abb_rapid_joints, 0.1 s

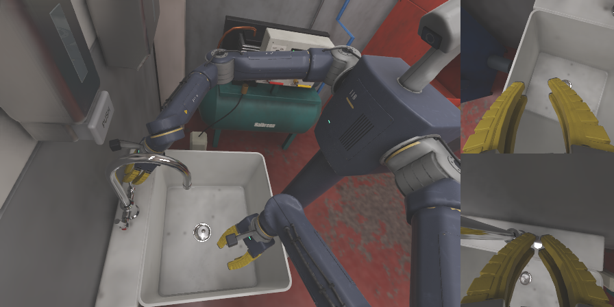R joints 80 13 -87 74 -148 80 47, 791 0 979, 52 11 -84, -2 -99 -14, 7. L joints 98 49 -120 135 -159 94 84, 507 273 962, 44 15 -88, 31 -95 0, 42. Camera 645 366 1623, -26 -55 -80, -97 19 18
T_ROB_R: MoveAbsJ [80.1,13.5,-87.5,74.5,-148.2,79.8,47.4], vmax, fine, tool0;
T_ROB_R: g_MoveTo 7.5;
T_ROB_L: MoveAbsJ [97.8,49.2,-119.8,134.6,-159.2,94.1,84.0], vmax, fine, tool0;
T_ROB_L: g_MoveTo 42.2;

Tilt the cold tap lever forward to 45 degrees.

T_ROB_R: MoveAbsJ [80.4,14.5,-89.4,78.5,-148.7,80.4,50.7], vmax, fine, tool0;
T_ROB_R: g_MoveTo 7.0;
T_ROB_L: g_MoveTo 40.6;
